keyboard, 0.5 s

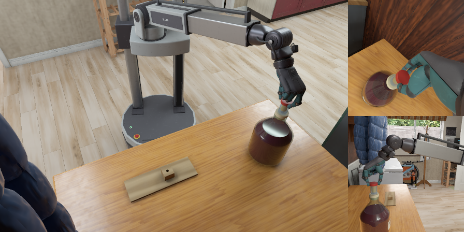R 415 607 671, 0 100 1, 48 1 -88, 34, tips 15 19 122, 24 68 123, 6 67 122, -8 29 64, -17 31 56. Camera 1694, 0 71 70, 100 1 0

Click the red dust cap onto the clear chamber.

> r9 s1 x15
